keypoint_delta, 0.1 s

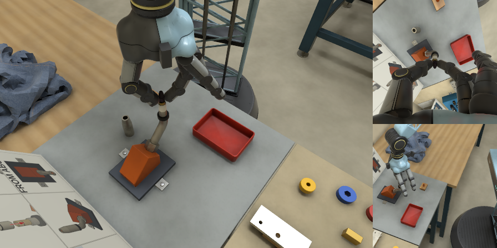R -44 373 346, 0 100 0, 95 0 30, 8, tips 0 -17 176, 30 95 176, 0 15 178, -30 108 170. Camera 564, 1 80 59, 100 -1 0

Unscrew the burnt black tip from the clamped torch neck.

R500499500503499505496499494t500501499i500500500m500499499r500500500
